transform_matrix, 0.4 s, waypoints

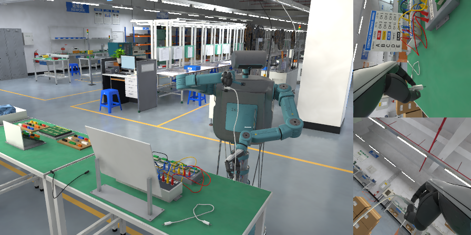R 560 -42 576, 81 0 -58, 58 1 81, 0, tips 19 36 106, 18 57 107, 6 45 62. L 570 37 116, 49 33 -81, -60 80 -4, 5, tips 15 -33 125, 15 -62 126, 6 -44 75. Base. Camera 1932 188 832, -90 -32 -28, -33 94 1
right matrix: -0.004 0.580 0.815 0.560 1.000 0.006 0.000 -0.042 -0.005 0.815 -0.580 0.576; gripper: 0.000; thumb: 0.019 0.036 0.106; index: 0.018 0.057 0.107; middle: 0.006 0.045 0.062
left matrix: -0.633 -0.598 0.492 0.570 -0.499 0.801 0.330 0.037 -0.592 -0.037 -0.805 0.116; gripper: 0.005; thumb: 0.015 -0.033 0.125; index: 0.015 -0.062 0.126; middle: 0.006 -0.044 0.075
base: 0.000 0.000 0.000

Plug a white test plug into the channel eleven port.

right matrix: -0.004 0.580 0.815 0.560 1.000 0.006 0.001 -0.042 -0.004 0.815 -0.580 0.576; thumb: 0.019 0.053 0.095; index: 0.022 0.042 0.097
left matrix: -0.633 -0.597 0.493 0.569 -0.499 0.801 0.330 0.037 -0.592 -0.037 -0.805 0.117; gripper: 0.000; thumb: 0.016 -0.042 0.123; index: 0.016 -0.054 0.124; middle: 0.006 -0.044 0.074
